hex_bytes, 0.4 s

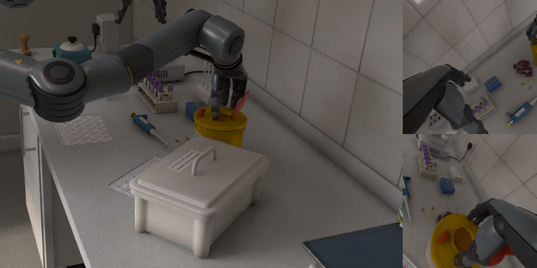R 90 498 1219, -2 100 0, 38 0 93, 73, tips 17 2 124, 28 91 124, 6 92 125, -13 40 67. L -131 364 1464, 0 100 0, -92 0 -39, 96, tips 17 13 122, 29 -106 123, 6 -107 125, -18 -107 121. Camera 652, 3 42 91, 100 -8 0

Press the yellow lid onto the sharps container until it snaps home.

7FD7C68738008008013E7800800800800800800800800800800800800802800800800800801000800800800800800800800800800800800800
